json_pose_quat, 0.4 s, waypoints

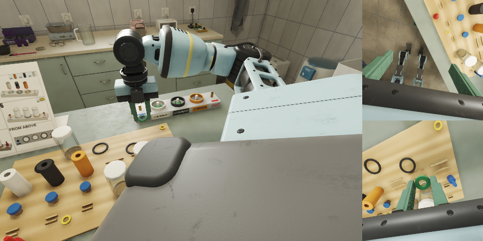R 394 -450 153, -1 0 -100, -85 -53 1, 29. L 431 -34 318, 0 0 -100, 0 -100 0, 110. Base. Head -70 40. Camera 130 -80 501, 26 -72 -64, -94 -34 0
{"right": {"position": [0.394, -0.450, 0.153], "rotation": [0.001, 0.874, -0.487, -0.005], "gripper": 0.029}, "left": {"position": [0.431, -0.034, 0.318], "rotation": [0.000, -1.000, 0.000, 0.000], "gripper": 0.110}, "base": [0.000, 0.000, 0.000], "head": [-1.221, 0.695]}

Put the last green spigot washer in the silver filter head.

{"right": {"position": [0.358, -0.594, 0.139], "rotation": [0.002, 0.873, -0.487, -0.004], "gripper": 0.025}, "head": [-1.220, 0.696]}
